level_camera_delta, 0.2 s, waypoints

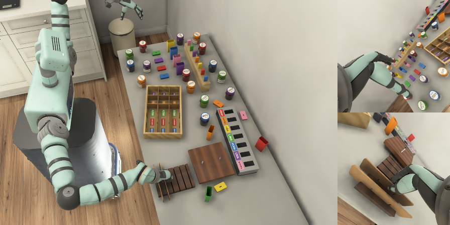R -18 1265 480, 0 100 0, 96 0 28, 0, tips 13 35 104, 18 45 105, 3 46 105. L -188 910 1210, 0 100 0, -100 0 -9, 81, tips 13 10 103, 18 -89 104, 3 -90 105. Base. Camera 2158, 0 82 57, 100 0 0

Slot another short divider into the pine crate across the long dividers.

R500494501501499500501t502516493i499489495m500495497 L500500500 B500500500
